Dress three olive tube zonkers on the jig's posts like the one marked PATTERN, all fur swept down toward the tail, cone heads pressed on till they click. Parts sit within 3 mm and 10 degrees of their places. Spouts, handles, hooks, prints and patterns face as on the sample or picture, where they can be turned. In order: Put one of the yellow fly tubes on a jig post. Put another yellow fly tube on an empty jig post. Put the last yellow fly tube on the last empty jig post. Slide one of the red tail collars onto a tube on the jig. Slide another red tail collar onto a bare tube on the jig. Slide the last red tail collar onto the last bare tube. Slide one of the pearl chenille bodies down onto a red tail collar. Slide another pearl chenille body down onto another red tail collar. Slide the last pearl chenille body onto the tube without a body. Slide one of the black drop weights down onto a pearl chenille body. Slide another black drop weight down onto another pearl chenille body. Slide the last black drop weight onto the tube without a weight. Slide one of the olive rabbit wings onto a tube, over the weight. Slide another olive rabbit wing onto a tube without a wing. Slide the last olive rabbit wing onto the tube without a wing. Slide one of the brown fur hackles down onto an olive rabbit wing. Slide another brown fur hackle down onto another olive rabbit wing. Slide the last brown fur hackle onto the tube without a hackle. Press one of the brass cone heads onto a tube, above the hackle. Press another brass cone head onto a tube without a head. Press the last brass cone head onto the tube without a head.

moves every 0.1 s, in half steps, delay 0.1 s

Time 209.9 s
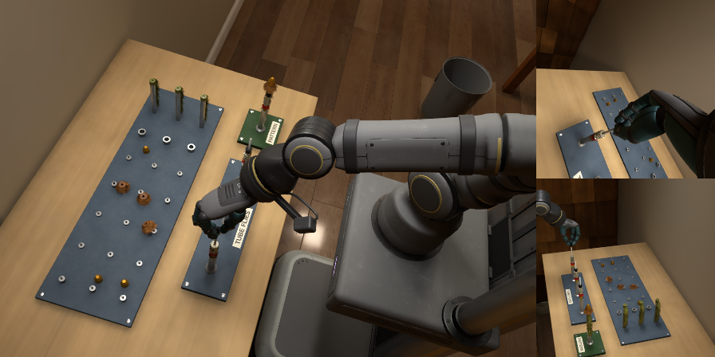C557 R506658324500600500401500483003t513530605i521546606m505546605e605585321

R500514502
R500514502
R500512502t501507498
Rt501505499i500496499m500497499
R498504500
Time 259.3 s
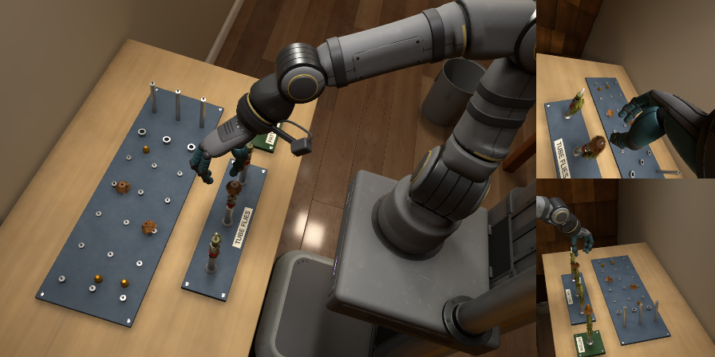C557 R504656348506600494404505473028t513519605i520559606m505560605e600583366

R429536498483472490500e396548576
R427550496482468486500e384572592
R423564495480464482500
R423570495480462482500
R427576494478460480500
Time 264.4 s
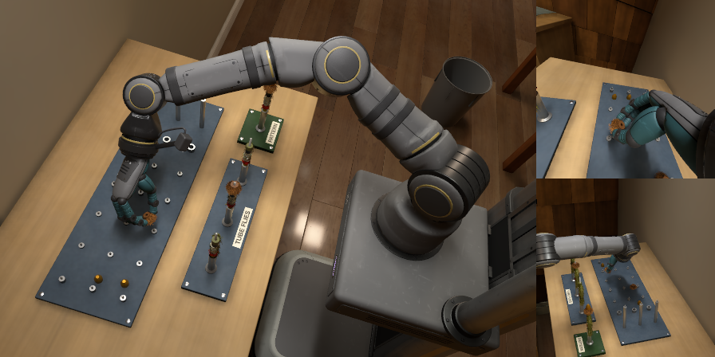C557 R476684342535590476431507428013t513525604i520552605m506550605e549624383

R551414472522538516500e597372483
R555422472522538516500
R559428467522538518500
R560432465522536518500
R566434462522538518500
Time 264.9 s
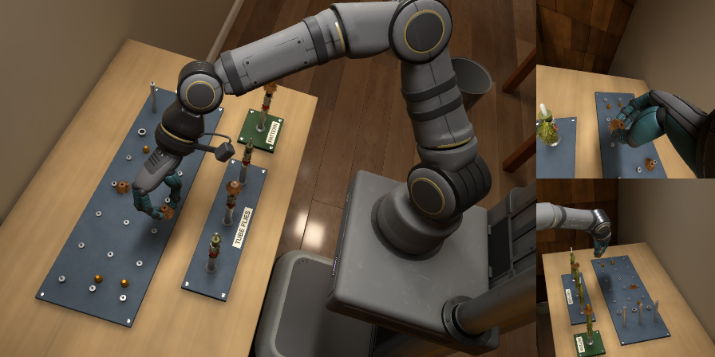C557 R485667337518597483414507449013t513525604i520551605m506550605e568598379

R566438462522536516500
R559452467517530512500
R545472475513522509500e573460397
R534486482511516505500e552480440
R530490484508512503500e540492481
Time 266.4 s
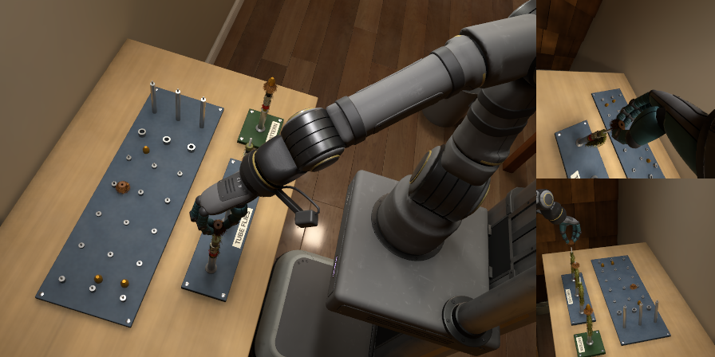C557 R506655325500600500402500482013t513525604i520551605m506550605e600581359

R500500502
R500504504
R498508504
R498512504
R498514504
R498516502e492500503
R498516502
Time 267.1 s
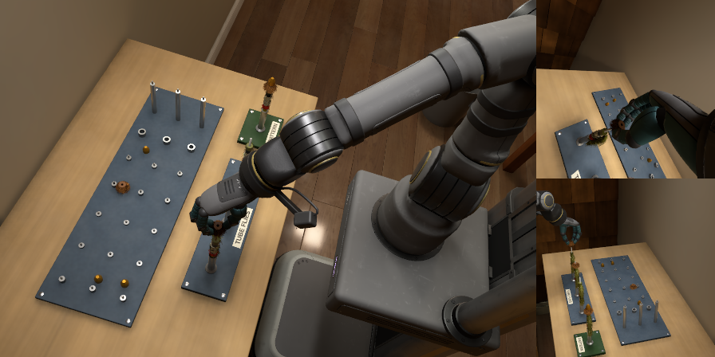C557 R506656325500600500402500482013t513525604i520551605m506550605e600581358

R500516500
R500516502
R500514502
R498514502
R498514500e492500499
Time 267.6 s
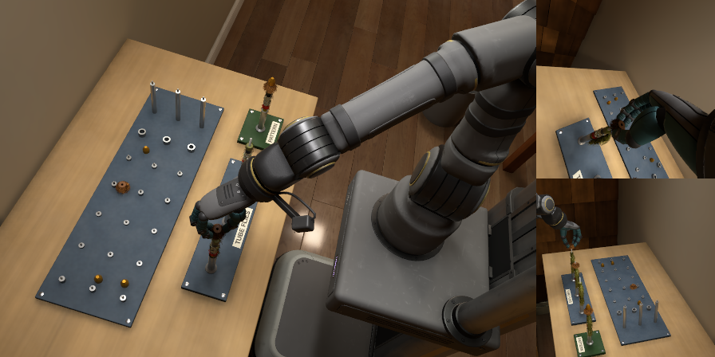C557 R506660325500600500402500482013t513525604i520551605m506550605e598581358

R498516500e492500501
R500516500
R500516502
R500516502
hold
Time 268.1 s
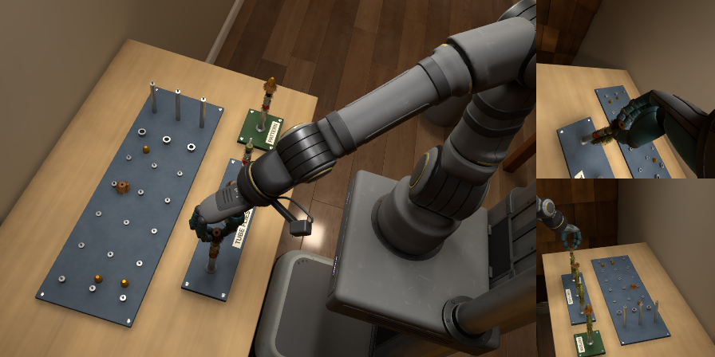C557 R506663325500600500402500482013t513525604i520551605m506550605e597581358

hold
hold
hold
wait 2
R498502500
hold
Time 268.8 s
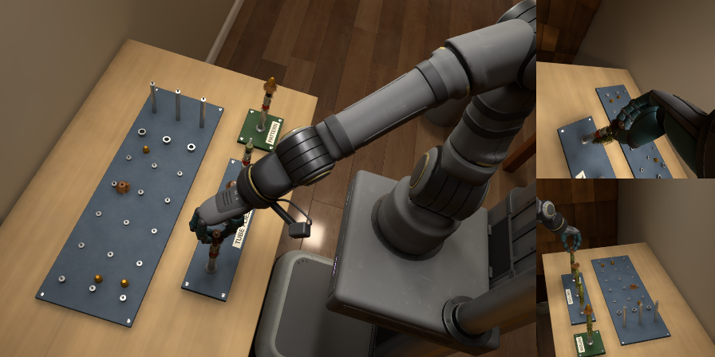C557 R506664325500600500402500482012t513525604i520551605m506550605e596581357

hold
hold
R500502502t500505499m499498499
Rt500502500i500499500m500499500
Rt500499500i500501500m501500500
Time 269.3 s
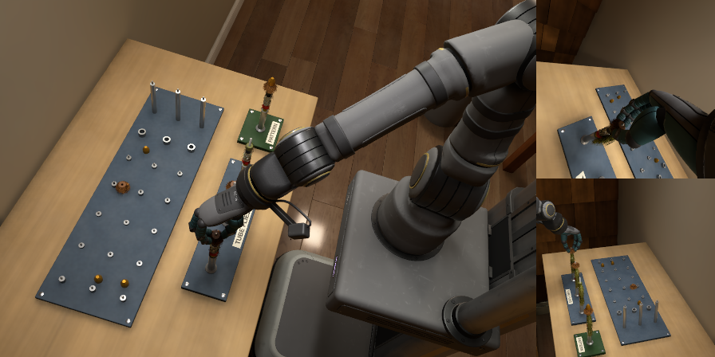C557 R506665325500600500402500482013t513525604i520551605m505550605e596581357

Rm500501500
Rt500499500i500502500m500502500
R498496502t500498500i500503500m500503500
R498478502t500496500i500504500m500504500
R496458504t500495500i500506500m500507500
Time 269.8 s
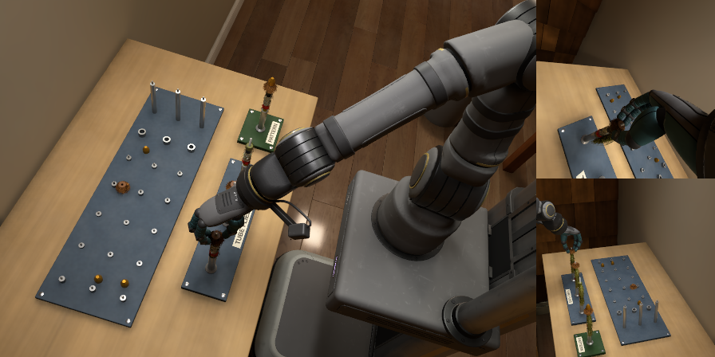C557 R506665325500600500402500482018t513523604i520554605m506553605e596581357

R482450518500494500500t500497500
R463458532500486500500
R443480549500476500500e464506520
R430500558498468500500e443514531
R421514567500464502500e428526554
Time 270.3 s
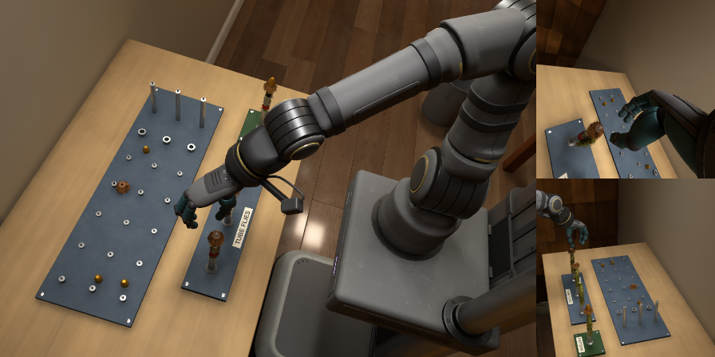C557 R500657330500600500403501474028t513519604i520560605m506559605e595582361

R417526572500458502500e413548588
R416538576502454500500
R416548574502452500500
R417552572502450500500
R419554569500450500500
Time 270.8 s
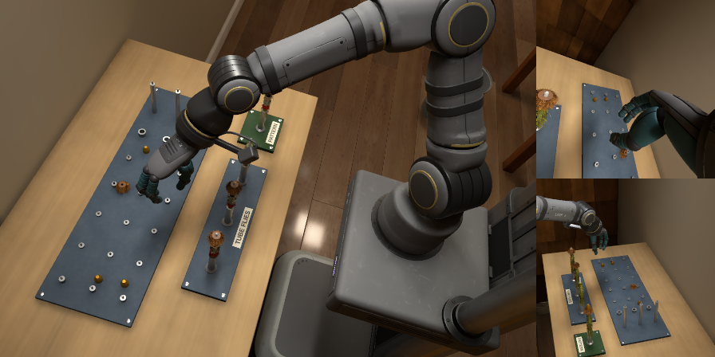C557 R484663343500600500415500447028t513519604i520560605m506559605e579591378

R421558569500448500500
R423564569500450500500
R423572567500450502500
R425586567500450502500
R432594558500454502500
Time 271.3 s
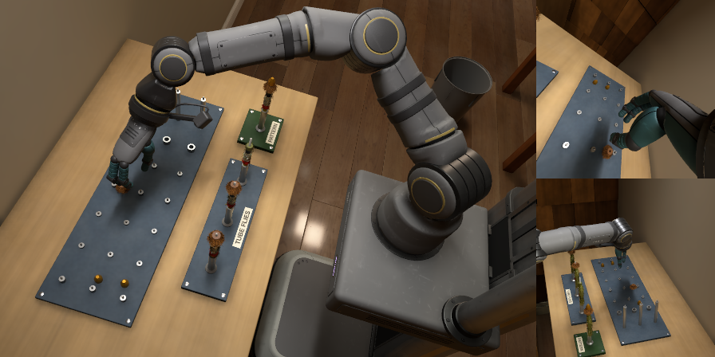C557 R468675357500600500439500421028t513519604i520560605m506559605e561615390

R451594544500462500500
R471578527500474500500
R486548516
R495522509502494502500
R498506504
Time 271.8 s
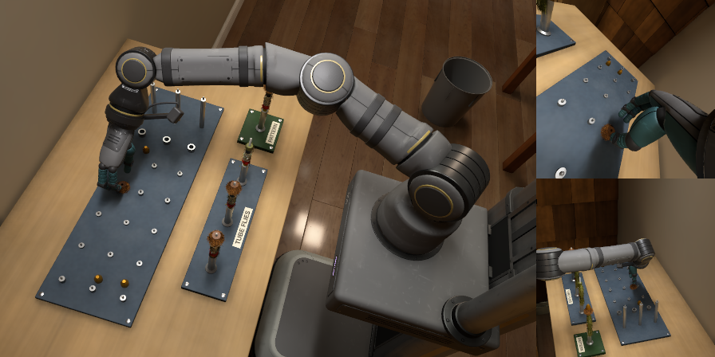C557 R460690364500600499458499409028t513519604i520560605m506559605e546635384

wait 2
R500498500500500500500
hold
R500504500
R500516500
R500526498
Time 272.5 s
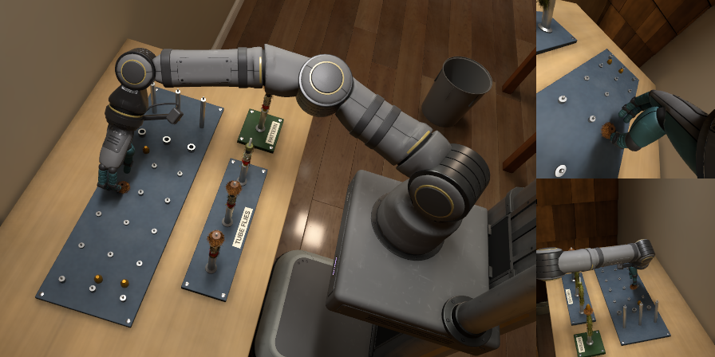C557 R460691364500600500458500409028t513519604i520560605m506559605e546636383

R500532498
R500530498
R502526500
R502520500
R500514500
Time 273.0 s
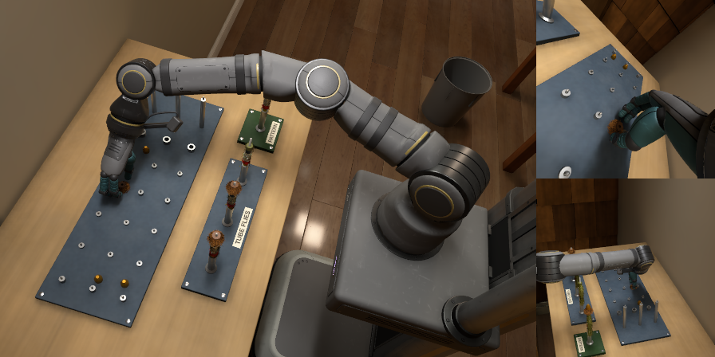C557 R460697363500600500458500409028t513519604i520560605m506559605e546638383

R500506500
hold
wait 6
R502498500t500504500i500495500m500495500
hold
Rt500504500i500495500m500495500
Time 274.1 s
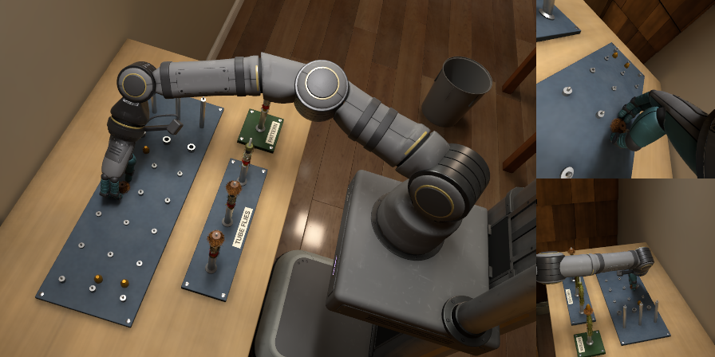C557 R460698363500600500458500409026t513520604i520559605m506558605e546639383

R500498502t500503500i500495500m500495500
Rt500503500i500495500m500495500
Rt500501500i500494500m500497500
Rt500499500i500494499m500500499
Rt500504499i499498499m499498499
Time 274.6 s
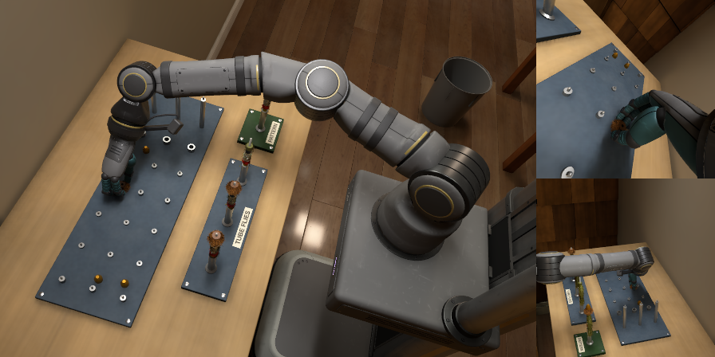C557 R460698363500600500458500409016t513523604i521551606m506552606e546639383

Rt501507499m499497499
Rt501506499
R502492500
R504472500500504500500t500504499
R510444503500510500500
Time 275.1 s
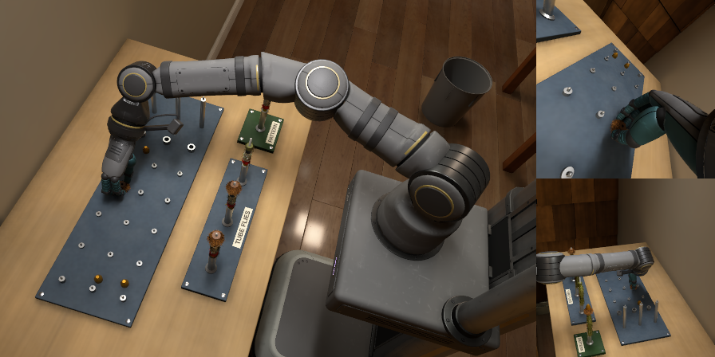C557 R460698363500600500458500409014t513524604i520551605m505551605e546639383

R527416507498522500500i500498499
R547398509498532500500e577410556
R568396512498540500500t500505499m500497499
R580404513500544500500i499497500
R586416514500546498500t500506499
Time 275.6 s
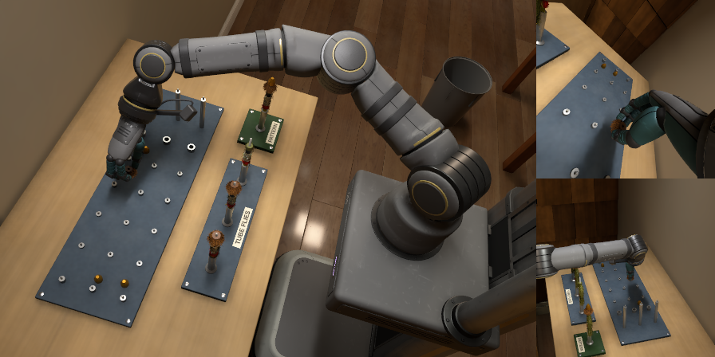C557 R466683365500600500445500417014t513524604i520551605m505551605e556626391

R590426514500546498500t500507498m500496498
R592434514500546498500i500496499
R594438514500546498500
R596444513498546498500t499506499m500496499
R600446515498546498500
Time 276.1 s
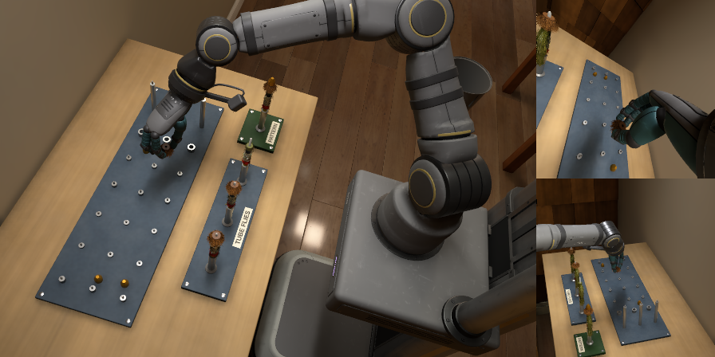C557 R483667368499600500421500438013t513525604i520550606m505550605e579604393

R604450516498548498500
R611452520500548498500e629440427
R619458521500546498500
R617468519500540498500
R601484517500532498500
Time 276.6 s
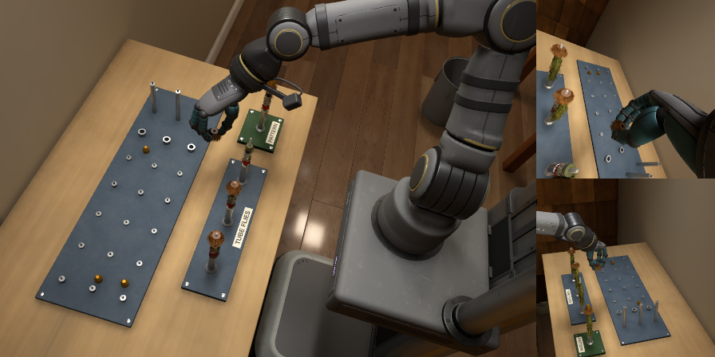C557 R504657371499600500406499467013t512524605i520550606m505550605e604590381

R574496512500522498500
R541502509
hold
hold
hold
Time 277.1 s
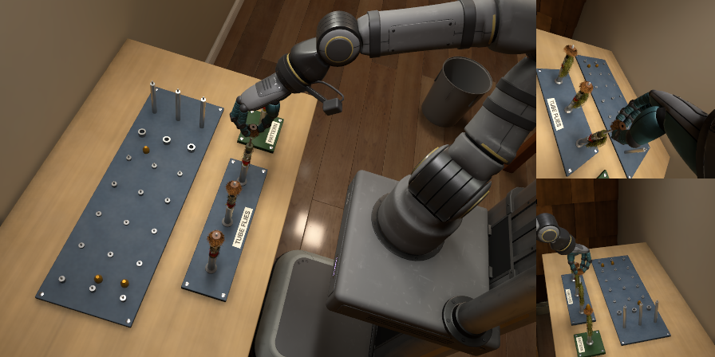C557 R519655373500600500402500482013t512524605i520550606m505550605e620589374

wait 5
R498502502
R496506500
R496510498
R496514498
R498514498
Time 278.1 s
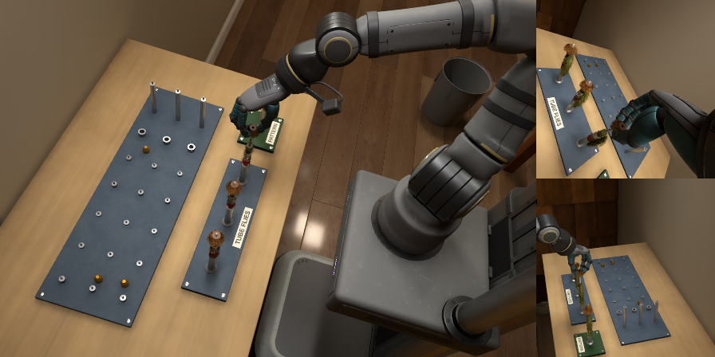C557 R519656373500600500402500482013t512524605i520550606m505550605e619589374

R498516500
R498516500t501507498
R498516500
R498514500
R500514500
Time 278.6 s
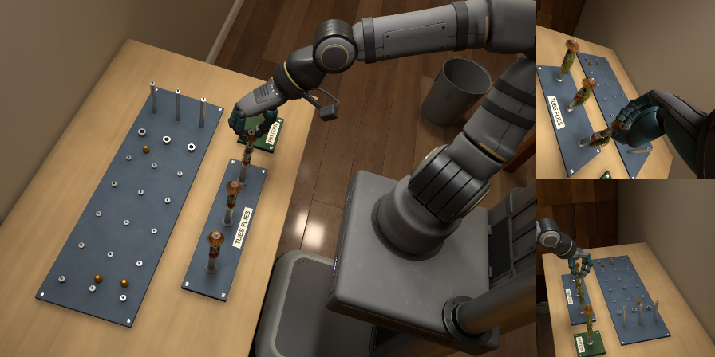C557 R518659373500600500402500482013t513524604i520550606m505550605e618589374

R500516502
R500516502
R498516500
R498516500
R498516500
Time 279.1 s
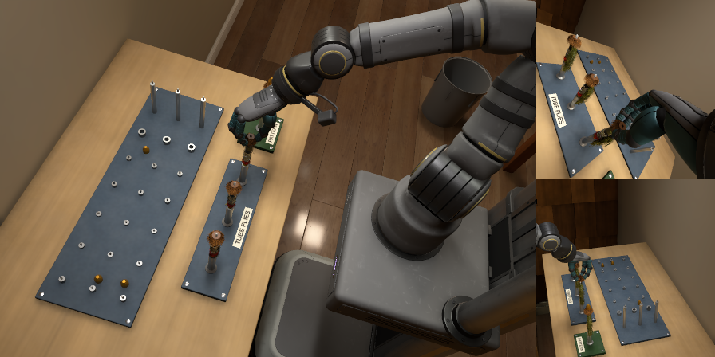C557 R518663373500600499402500482013t513524604i520550606m505550605e617589375

R500514502
R500510502
hold
R498502500
hold
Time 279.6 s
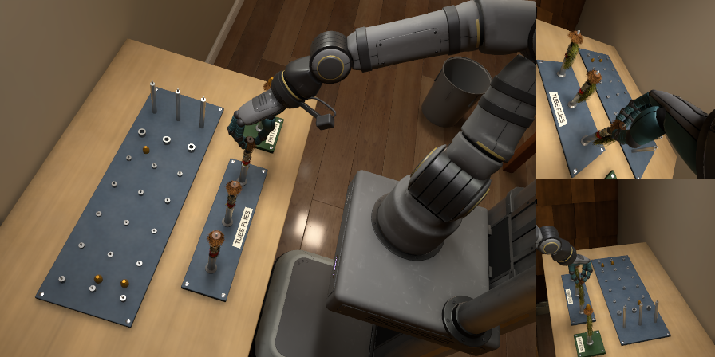C557 R518665373500600500402500482013t513525604i520550606m505550605e616589375

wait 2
Rt500503499i500499499m500498499
R498502500t500501500i500499500m500499500
Rt500499500i500501500m500501500
Rt500499500i500502500m500502500
Rt500498500i500503500m500503500
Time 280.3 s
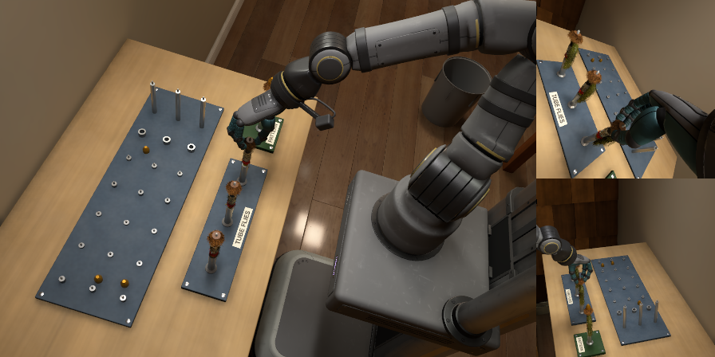C557 R518665373500600500402500482015t513523604i521550606m505551606e616589375

R500496502t500497500i500503500m500503500
R500480502t500494500i500508500m500508500
R498460502t500497500
R485450506t500499500
R465452510i499502500
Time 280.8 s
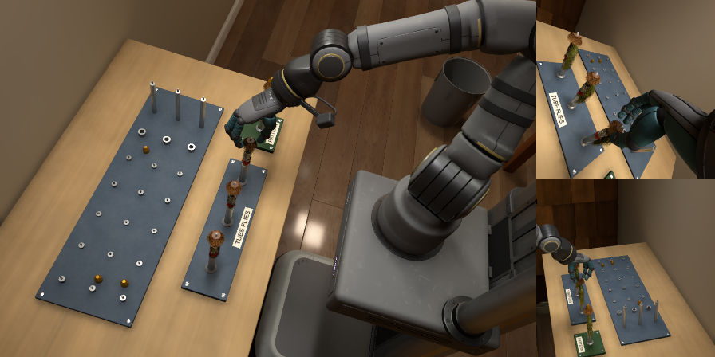C557 R518663373500600500402500482027t513518604i521558605m505558606e617589375

R432476520
R403502529
R381526536
R372540539502502502500
R372552539
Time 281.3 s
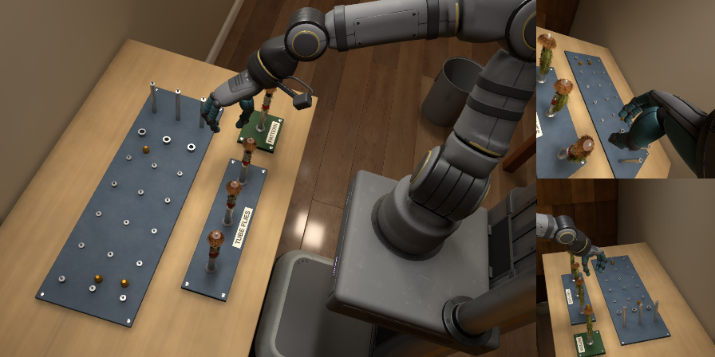C557 R505659377501600499402500482029t513519604i520560605m505560606e604588377

R375562538
R381574536
R387584535
R397596530
R410604526
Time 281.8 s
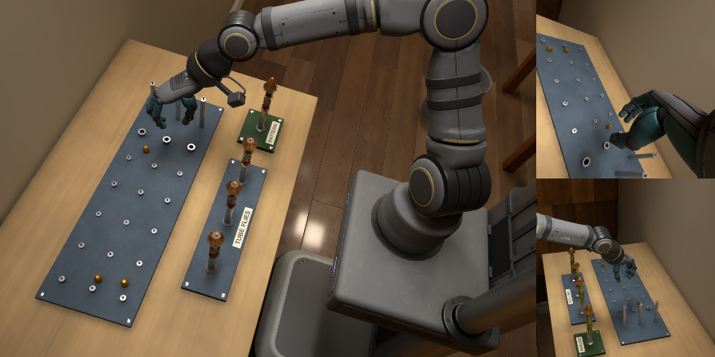C557 R481670384500600499402500482029t513519604i520560605m505560606e580597386

R436600519
R459586513
R481558506
hold
hold
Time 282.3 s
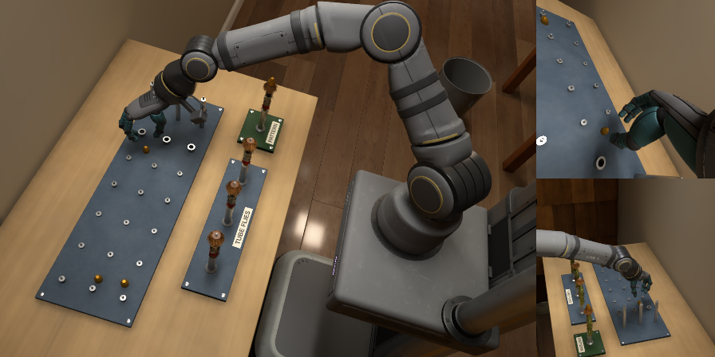C557 R468688388500600500402500482029t513519604i520560605m505560606e565610390

hold
hold
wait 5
R502512500t500505500i500494500m500494500
R502524500
R502532500500500498500t500505500i500494500m500494500
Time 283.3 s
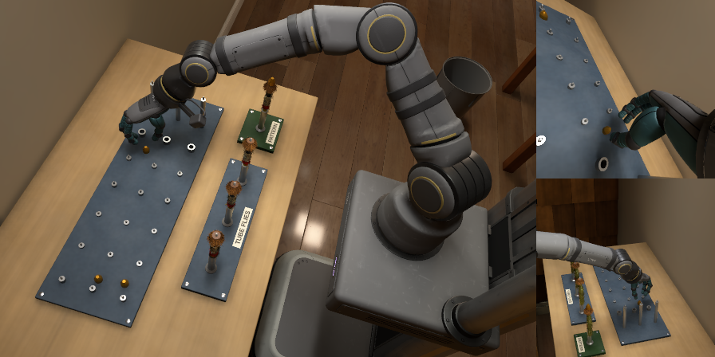C557 R468690388500600500402500482024t513521604i520557606m505557606e565611390

R500532500t500501500i500499500m500499500
R500528500t500505499i500497499m500497499
R500524500t500501500i500499500m500499500
R500516500t500502500i500498500m500498500
Rt500505499i500497499m500497499
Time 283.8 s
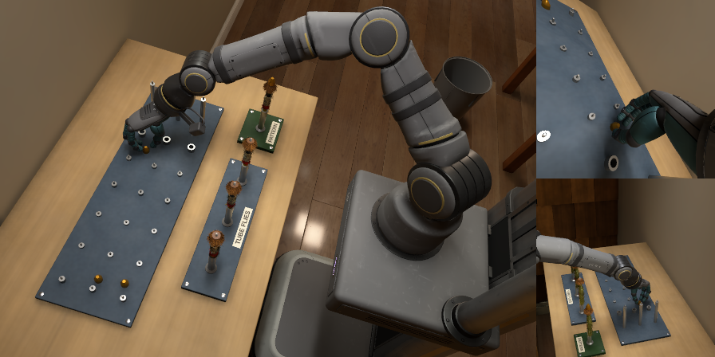C557 R468696388501600500402501482014t513526604i520553605m505553605e563613390

Rt500501500i501500500m501500500
Ri500501500m500501500
Rt500498501
hold
R500500500t500504500i500496500m500495500
Rt500506500
R500500498i500495500m500495500
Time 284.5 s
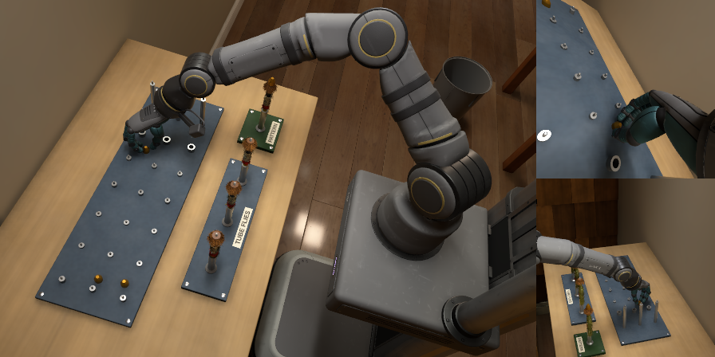C557 R468697388501600500402500482012t513527605i520552605m505551605e563614391

Rt500505500i500495500m500495500
Rt500500499i500501500m500495500
Rt500502499i500499499m500499499
Rt500505498i499498499m500499498
Rm500500499
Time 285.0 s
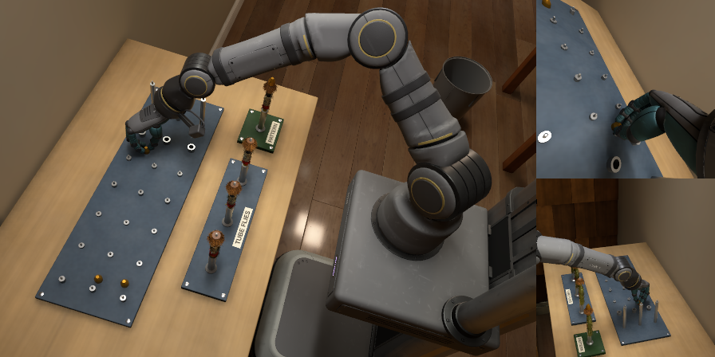C557 R468697387500600500402500482004t513530605i520548605m505545606e563614390

hold
hold
R500490502t501504499
R502470502
R512442499500500502500
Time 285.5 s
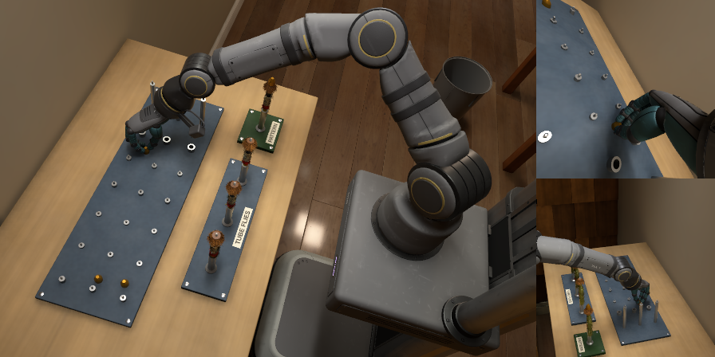C557 R468697387501600500402501482003t512532604i520548605m505546605e563613390

R527412493
R547396489500500504500
R564390483500500504500
R580396479501500506500
R590402474
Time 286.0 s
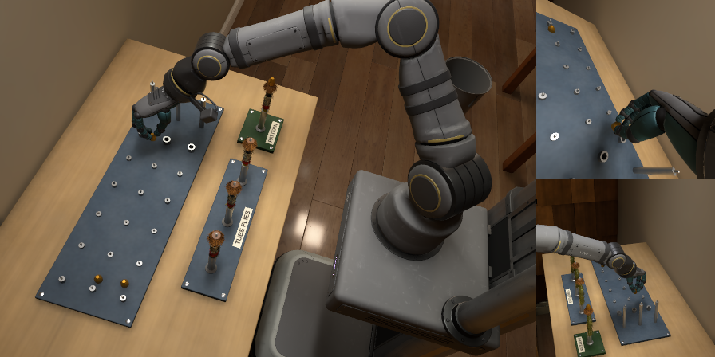C557 R474681386498600500402498483003t513532604i520548606m505547605e572603388

R600410473500500504500e613434463
R605418470500498504500
R609426470500498504500
R613434467500498504500
R615442467502500504500
